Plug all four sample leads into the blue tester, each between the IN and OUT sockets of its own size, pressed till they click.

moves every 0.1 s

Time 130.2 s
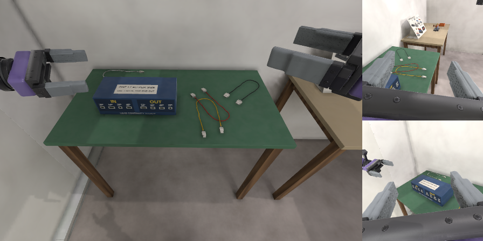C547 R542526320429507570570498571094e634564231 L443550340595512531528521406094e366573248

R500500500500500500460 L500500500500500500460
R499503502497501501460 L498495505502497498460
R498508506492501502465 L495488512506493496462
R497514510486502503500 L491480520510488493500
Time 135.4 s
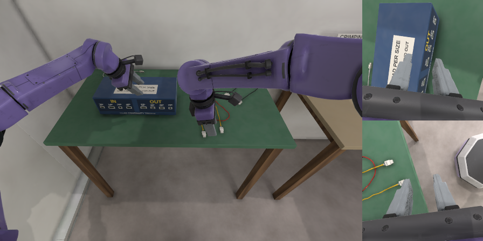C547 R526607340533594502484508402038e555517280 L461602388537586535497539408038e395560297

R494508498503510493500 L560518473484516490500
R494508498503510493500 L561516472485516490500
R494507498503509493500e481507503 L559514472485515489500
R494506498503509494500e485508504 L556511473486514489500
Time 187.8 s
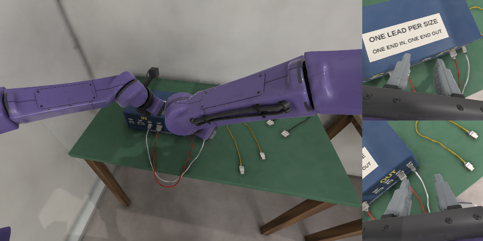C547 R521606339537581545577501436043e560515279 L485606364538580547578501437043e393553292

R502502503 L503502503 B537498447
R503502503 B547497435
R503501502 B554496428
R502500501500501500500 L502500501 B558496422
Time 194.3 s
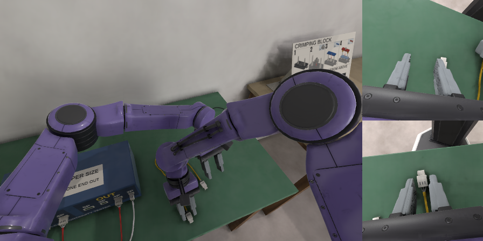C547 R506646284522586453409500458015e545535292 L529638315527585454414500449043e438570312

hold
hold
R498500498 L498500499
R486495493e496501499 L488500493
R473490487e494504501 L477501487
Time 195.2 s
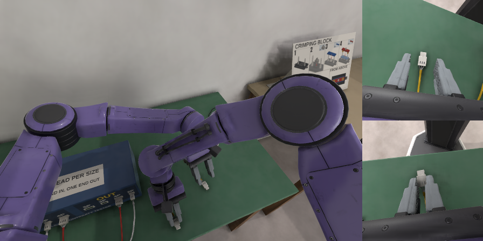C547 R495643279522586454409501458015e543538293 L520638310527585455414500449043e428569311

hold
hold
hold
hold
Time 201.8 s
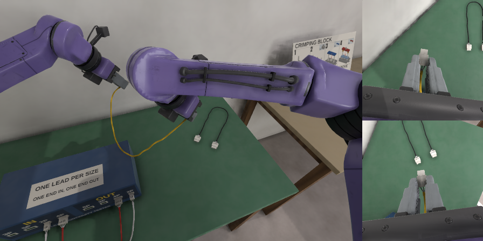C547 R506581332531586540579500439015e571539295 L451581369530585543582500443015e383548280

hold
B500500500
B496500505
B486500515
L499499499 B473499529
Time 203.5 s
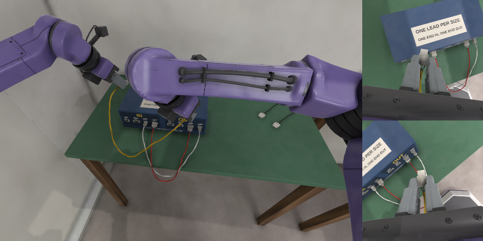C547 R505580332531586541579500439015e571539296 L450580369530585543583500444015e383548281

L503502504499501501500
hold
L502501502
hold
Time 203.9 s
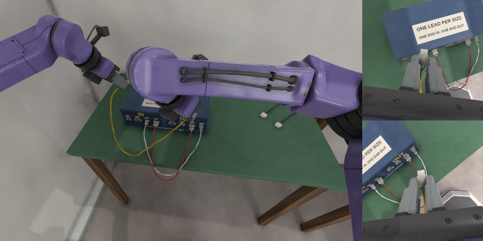C547 R505581332531586540579500439015e571539294 L450581368529586542582500443015e382548280

hold
hold
hold
hold
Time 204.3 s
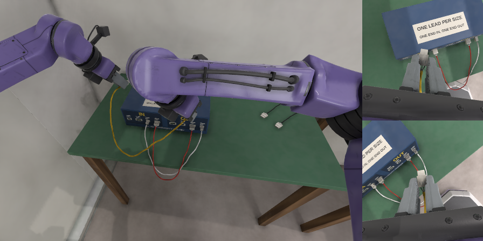C547 R506581332531586540579500439015e571539295 L451581369530586542582500443015e383548281

hold
hold
B500500500
hold
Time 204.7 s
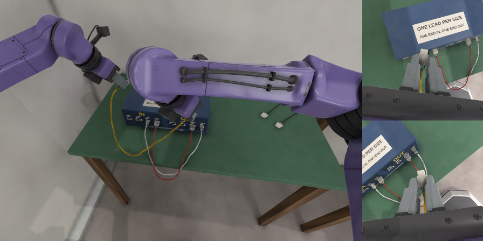C547 R506580332531586540579500439015e571539295 L451581369530586542582500443015e383548281

hold
R500502501500499500500 L499502499500499500500
R497514504500494500500 L495514493500495500500
R494530508500489500500 L490529486500491500500
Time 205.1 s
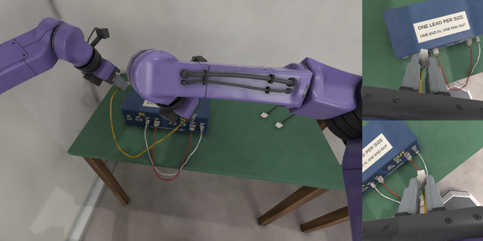C547 R505583333530586541581500442015e571540296 L450583368528586543584500445015e382548280

R492545512501483500500e507552517 L485545479500486500500
R490553514501480500500e510563516 L481553476500483500500
R489558516501478500500e508572513 L480557474500481500500
R489560517501478500500 L481559475500481500500
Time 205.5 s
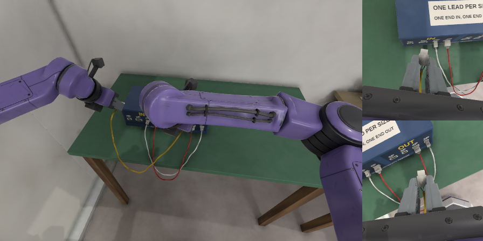C547 R502602337520586547593500462015e574560301 L443602359519585548593500464015e376556273

R490561519502479501500 L483560479500483500500
R491561522502481501500e507565495 L486561487500485500500
R494560528502485501500e504555493 L490559500500488500500
R497557532501489500500e501545492 L495556512500491500500
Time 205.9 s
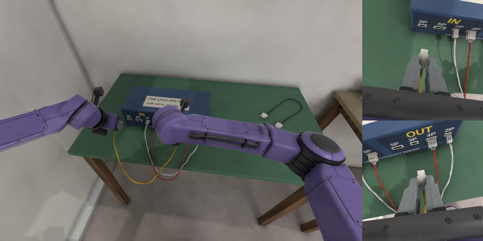C547 R499622346509585551598500482015e576582301 L439622356510585551598500480015e373561270

R501548535501493500500e499529494 L500547523500495500500
R503537533e498521495 L503537527
R503522526 L503522524
R502510517 L503510517
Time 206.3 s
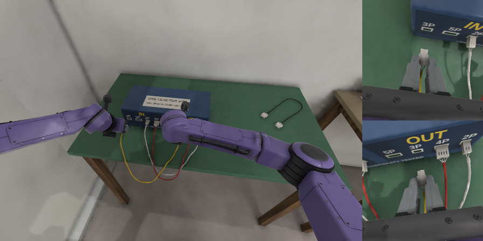C547 R499635356507585552599500487015e574590298 L439635364509585551599500484015e378563278

R501502509
hold
hold
hold
hold
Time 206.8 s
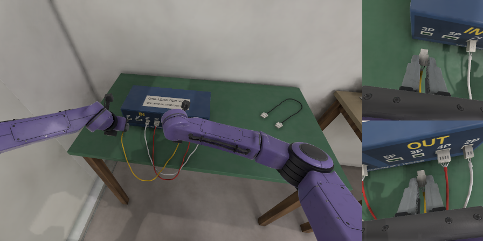C547 R500635358507585552599500487015e574590299 L440635366509585551599500483015e379563280

R501500505 L501499506501499500500
R502500511 L502499512
R503500516500500501500 L503499517
R503500517 L502500518501499500500
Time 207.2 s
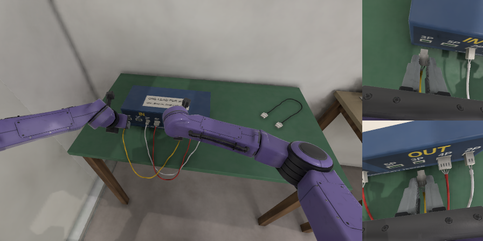C547 R500635361506585552599501487015e574590299 L440635370509585552599500484015e380562282

R502499515e497501500 L502500516
R502499513500500500500e495502500 L502500512
R501500511 L501499508
R502501512
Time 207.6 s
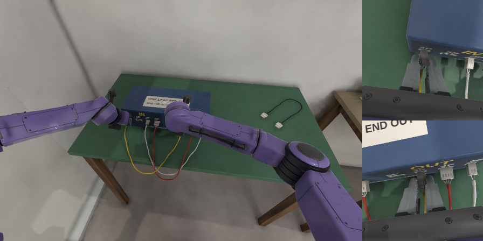C547 R501635366506586551599501487015e572590300 L441635374508585552599500485015e383562286

R503501514
R503502515
R503502514
hold
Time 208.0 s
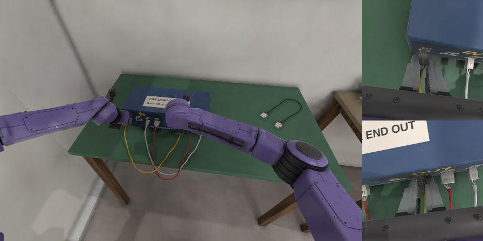C547 R501635368506586550599501487015e571589301 L441635374508585553599500485015e383562287

R502501506 L501501507
R501501502 L502501511
R501500501 L502502514
L502502515
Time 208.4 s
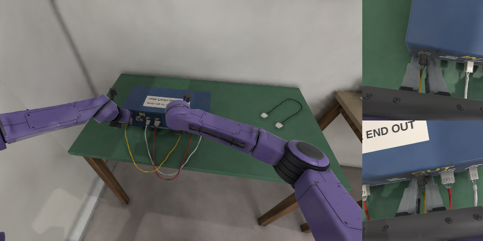C547 R501635367506586551599501487015e572589300 L441635376508585552599500485015e384562287

L501502512
R501500501
L501501507
L500500503
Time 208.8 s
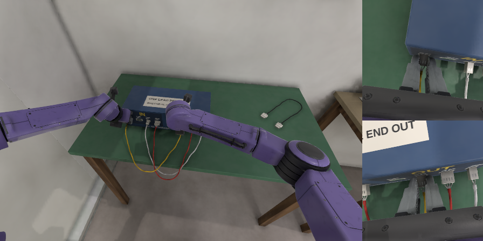C547 R501635368506585552599501487015e572589300 L441635376508585551599500485015e385562288

R501500501500501500500 L500500502
hold
R501500501 L500500502
hold
R501500501500500500500
hold
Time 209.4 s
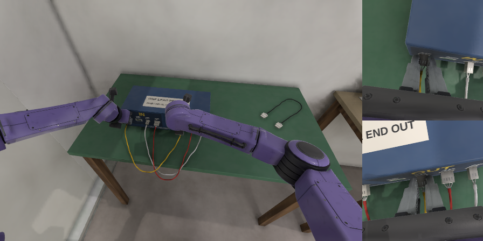C547 R501635367506586551599501486015e572589300 L441635375508585552599500485015e384562287

hold
R501500500 L500500500
R501500498e500505499 L500500499
Re500504499
hold
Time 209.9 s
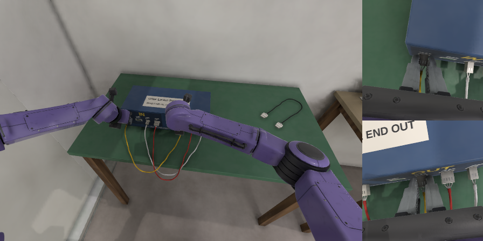C547 R501635366506585552599501487015e572590299 L441635375508584553599500485015e384562286

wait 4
L500499498
hold
hold
R501500498500501500510 L500499498499500501510
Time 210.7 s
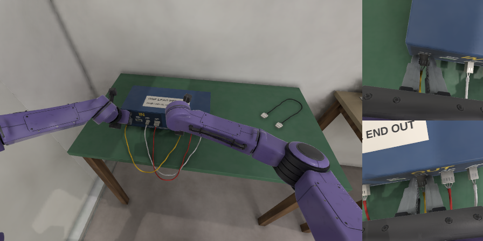C547 R501635366506585552599502487016e572590299 L441635375508584553599500485015e383562286

hold
hold
hold
R499498499 L500498499
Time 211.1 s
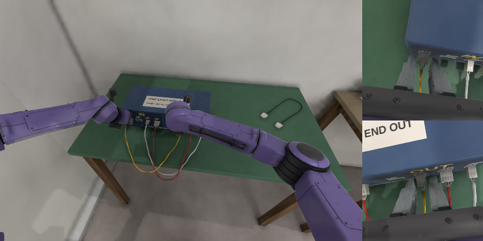C547 R501635366506585552599502486025e572590299 L441635375508585552599500485025e384562286

R498485494499499500500 L500485495500501500500
R497472488497499502500 L500469489500503500500
R495466481493498507500e509488502 L502458483500510500500
R492471475489498512500e512496499 L505457480500516500500
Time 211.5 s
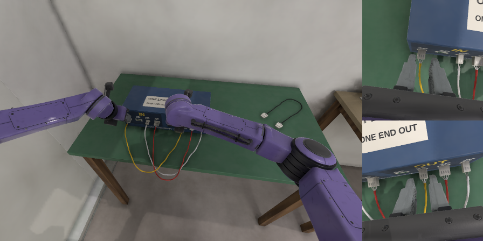C547 R500627362501588548599505487025e574587300 L441625371511585552598500479025e381559283

R490480474486498515500 L507465480500521500500
R490487475485498517526 L508472482500522500526
R490491476485499518500 L508479483499523501500
R491491477485500518500 L508481484499523501500
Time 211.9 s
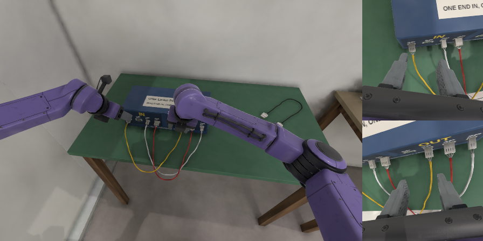C547 R496622353483593532596523487051e579587299 L444615364523585547589501454051e377558275

R491490477485501518500e512510494 L508484483499523501500
R491489479486501518500 L508485483499522500500
R491488480486502519500 L507487483499522500500
R491486481487503519500 L507487484500522500500
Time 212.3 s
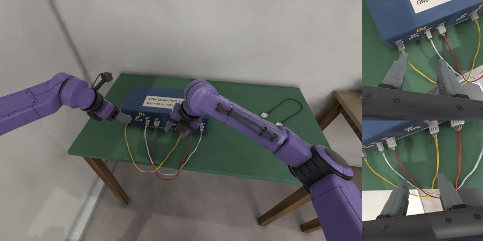C547 R493617346463591517589541480051e583590296 L446610358535585539573501432051e375559272

R492484483487504519500 L507489484500522500500
R493483484487505519500e511512492 L507491483499521500500
R494483487487506518500e510513491 L507492483499521500500
R495483489488506518500 L506493484499521501500
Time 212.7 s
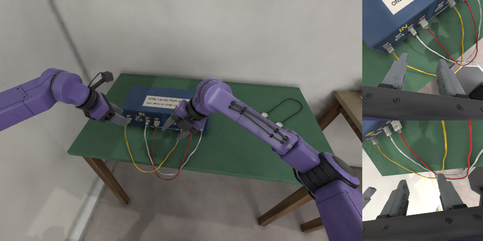C547 R491612341444582507577555467051e587594294 L449606352543586528554501416051e374559270

R495481492489507518500 L506494484499521501500
R496480494489508518500 L506496484499521501500
R497480495489509518500 L506497484499521500500
R499480498489510518500 L506497484500520500500
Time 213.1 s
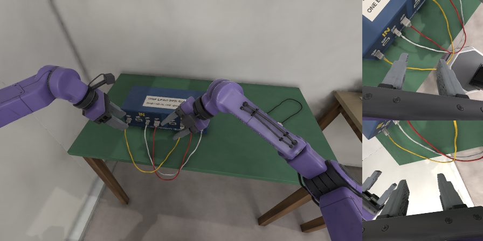C547 R489605338428569503560564452051e591598290 L450605347548586516530501405051e374558271

R500480500490511518500e516505489 L505498484499520500500
R502480503490511518500e519499490 L505499484499520500500
R503481504491511517500e519496491 L504499485499519501500
R504482506491511515500 L504500486500517500500
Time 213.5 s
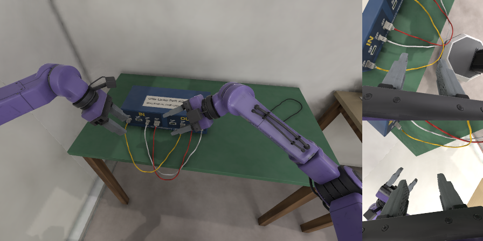C547 R490598339416553507538568437051e597598287 L452604342550587504507500400051e375558272

R503485505493509512500 L503500489500513501500
R502490503496506508500 L502500492500509500500
R500495501498503505500 L501500495499505500500
hold
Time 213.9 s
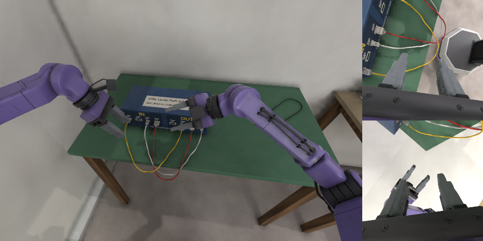C547 R490595340411545510527568431051e600599285 L453604339550587499497500400051e375557272

hold
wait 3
L500500501
hold
hold
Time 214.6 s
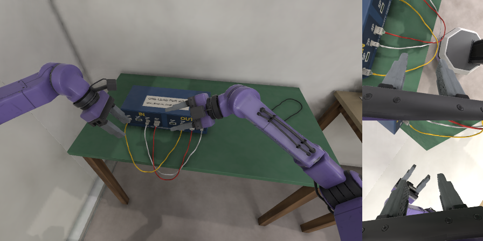C547 R490595340411545510526568431051e600599284 L453604339550587498496500400051e375557273

hold
B500500499
B500500489
B500500472
R502500500 L502500500 B500500453
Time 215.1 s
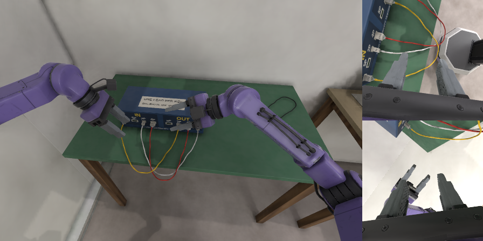C547 R491595340411545510527568431051e599599286 L453604339550586498497500400051e375557271

B500500440
R504500500 L504500500500501501500 B500500436
B500500440
L500500500 B500500453
